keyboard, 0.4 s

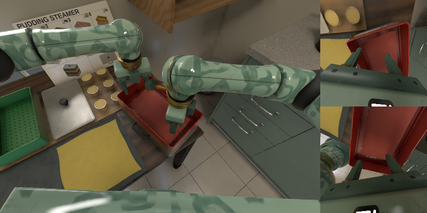R 51 426 222, 0 100 0, 26 0 96, 68. L -90 425 358, 0 100 -1, 97 1 26, 68. Base. Head 2 57. Camera 1351, 0 84 55, 100 0 0

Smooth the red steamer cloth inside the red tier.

R> d4 w6 e15 z19 L> d5 w5 q15 z20
